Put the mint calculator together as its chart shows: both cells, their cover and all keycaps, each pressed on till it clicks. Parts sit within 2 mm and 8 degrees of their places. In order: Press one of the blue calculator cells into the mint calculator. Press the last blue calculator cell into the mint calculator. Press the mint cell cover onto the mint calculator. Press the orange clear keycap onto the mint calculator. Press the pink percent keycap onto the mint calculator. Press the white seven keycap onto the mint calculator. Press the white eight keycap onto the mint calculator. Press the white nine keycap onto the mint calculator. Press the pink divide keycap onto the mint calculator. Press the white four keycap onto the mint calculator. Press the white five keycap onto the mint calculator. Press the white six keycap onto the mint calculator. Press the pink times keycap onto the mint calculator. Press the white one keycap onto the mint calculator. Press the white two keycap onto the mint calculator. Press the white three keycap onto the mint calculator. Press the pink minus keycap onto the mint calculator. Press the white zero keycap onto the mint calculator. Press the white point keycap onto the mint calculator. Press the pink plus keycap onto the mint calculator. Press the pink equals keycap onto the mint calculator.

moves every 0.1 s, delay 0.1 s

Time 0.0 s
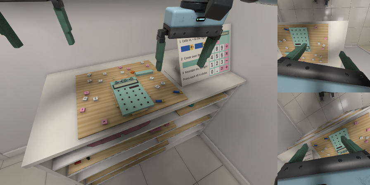C544 R527540318501600500401501484110e597505291 L441525320499600500401499484110e399495261 E491544

hold
R500498500 L500498500
R500493500e499506506 L500493499e498503505
R500486499e498506509 L500486499e498502508
R500482500e497500507 L500481500501500500500e499496507
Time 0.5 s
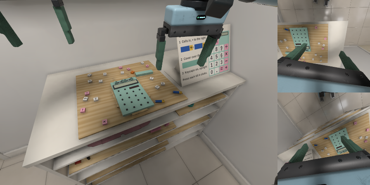C544 R527539319501600500401501484110e596507293 L441524320499600500401499484110e399497262 E491544

R500477500501500500500e495494505 L500477500e502492506
R500473499e494491504 L500473499e504489505
R500475499e495489503 L500475499e504487503
R500478500e496487501 L500478500e503485501
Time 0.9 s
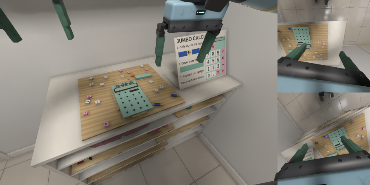C544 R527537321500600501401500484110e594514298 L441522322499600501401499484110e400502267 E491544

R500479500e497486500 L501479500e503483500
R500478500e497484499 L501478499e503480499
R500478500501500500500e498482498 L500477499501500500500e503478497
R500479499e498483498 L500479500e503479496
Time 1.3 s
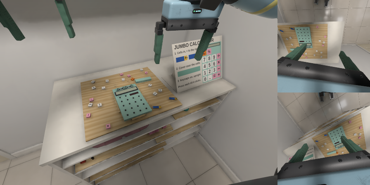C544 R526538325500600502401501484110e592517301 L440522325499600501401499484110e401504270 E491544

R500481499e498484498 L500481500e503481497
R500480500e498482497 L500479499e503479496
R500477500e498480495 L500477499e505477495
R500479499e498481495 L500480500e505480496
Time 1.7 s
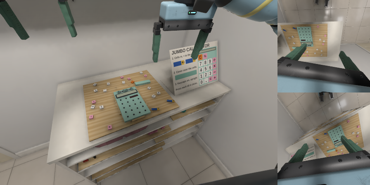C544 R526539328500600502401501484110e590520304 L440523329499600501401500484110e401506273 E491544

R500479499e498480494 L500480500e506480496
R500480500e498479492 L500480500e507479494
R500484501e498482492 L500484500e507482494
R500485501e497484491 L500485501e509483494
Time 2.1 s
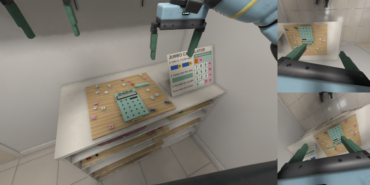C544 R525540335500600502401501484110e588522308 L439525336499600501401500484110e403507278 E491544

R500487502e497482489 L500487502e511482493
R500495502499500500500e497487490 L499496503499500500500e510488494
R499503503498500500500 L499505504498500500500
R499505503
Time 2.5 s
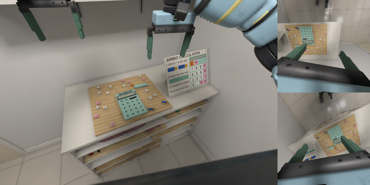C544 R523546345500600501401500484110e585524314 L437531346499600500401500484110e405510285 E491544

hold
L500494499
hold
R501499498
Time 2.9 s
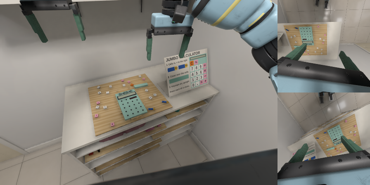C544 R523546345500600500401500484110e585525314 L437531346499600499401499484110e406510285 E491544

R503503500 L500502501500498500500
R508509501500501500500e510500497 L501507503500495500500e498499499
R518523502500502500500e524501492 L502517505500489500500e497499498
R529537501500504500500e534510489 L504526507500483500500e497500499
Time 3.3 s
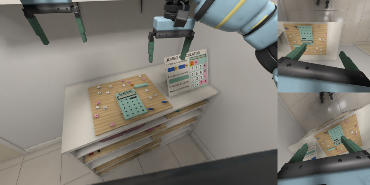C544 R525550345501600500401501485110e587525313 L437534347499600499402499479110e406510284 E491544

R537549500500505500500e540522487 L505534510500479500500e497506502
R540555500500505500500 L505538512500476500500
R540557499500505500500 L504540513500475500500
R539558497500505500500 L504539513501475500500
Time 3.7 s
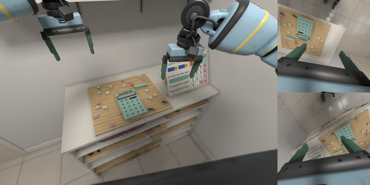C544 R543575345501600500400501493110e607536305 L439551352499600499417499445110e405515286 E491544

R537558495500505500500 L504540512501475500500
R537559493500506500500 L505540512500475500500
R535560491500506500500e528520475 L505540512500475500500
R534560490500505500500 L504540512501475499500
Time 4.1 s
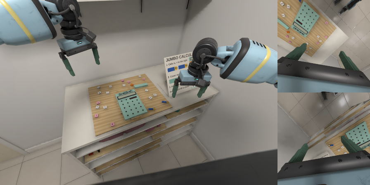C544 R559601342501600500400501501110e620547296 L441569358499600499443499418110e407523290 E491544

R532561488500505500500 L504540512501475500500
R531561485500505500500 L504540513500475500500
R530561483501506500500 L505539513500476500500
R527561481501506500500 L504538512500477500500
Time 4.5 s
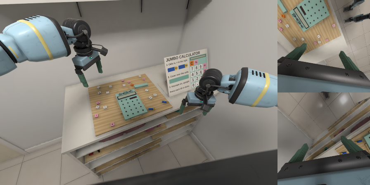C544 R572624337501600499400501508110e627553288 L443584362500600499473499404110e409529293 E491544

R524561478500505500500 L503532510501480500500
R523562475500505500500 L502525508501484500500
R521561473500506500500e505512488 L501515505500490500500
R520561471500506500500e502513491 L501508502500495500500
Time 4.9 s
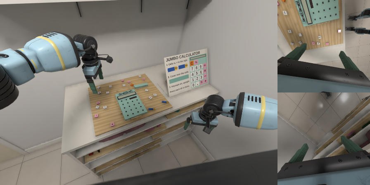C544 R583654325501600499401501517110e632562279 L444598367499600500501500400110e415538296 E491544

R516560469501505500500e500516493 L501502501
R514560466501505500500
R511559463500505500500
R509558461500506500500
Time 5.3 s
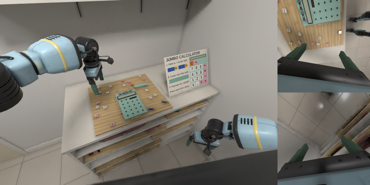C544 R590680310501600500403501524110e631570276 L444599367499600500503500400110e415538296 E491544

R506556460500506500500
R504555458500505500500
R501554456500505500500
R499553454501505500500
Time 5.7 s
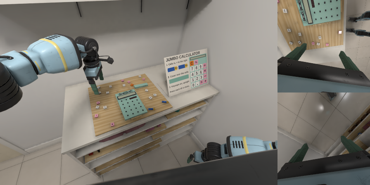C544 R591705292501600499405501532110e626584273 L444598367499600500502500400110e415538296 E491544

R497552452501505500500
R495550451500505500500
R493548450500506500500
R491546450500506500500
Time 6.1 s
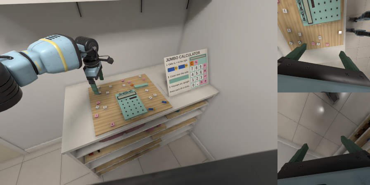C544 R590724273500600499408501538110e621596267 L444598367499600500502500400110e415538296 E491544

R491536458500504500500
R492526470500503500500
R493521477501502500500e486519470
R493520477501502500500e486519457
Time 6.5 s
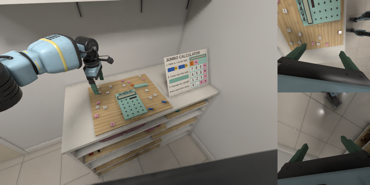C544 R586739257500600499410500544110e612609256 L444598367499600500502500400110e415538296 E491544

R494519477500502500500e483518451
R494518479500502500500e478517451
R496516480501502499500e476515456
R498511486501502499500e481510470
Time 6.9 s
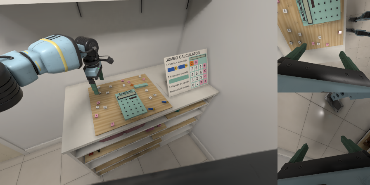C544 R583748246500600499412500547110e602619232 L444599367499600500502500400110e415538296 E491544

R499506493e488505483
R499502499e494502493
hold
hold
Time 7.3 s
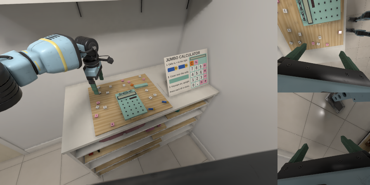C544 R583749243500600500412501548110e598620228 L444598367499600500502500400110e415538296 E491544

hold
E503500
E521497
E549494
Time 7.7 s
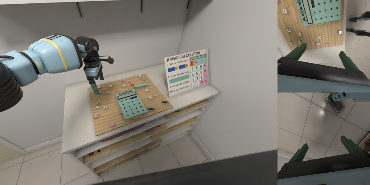C544 R583749243501600500412501548110e598620227 L445598367499600500502500400110e416538297 E491544

E573491
E578490
E559493
hold
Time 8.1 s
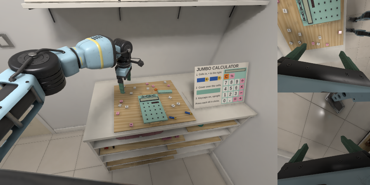C542 R583750219500600500429501571110e594621199 L485599376499600500474500403110e437539317 E508542

hold
hold
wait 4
L499500500
L498500499
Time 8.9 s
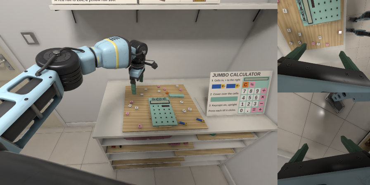C541 R582750212500600500435501576110e591621192 L497599377499600500467500406110e444539321 E512541

L498500499 B501499499
L498500499 B502498499
L498500499
L496500499 B502498499
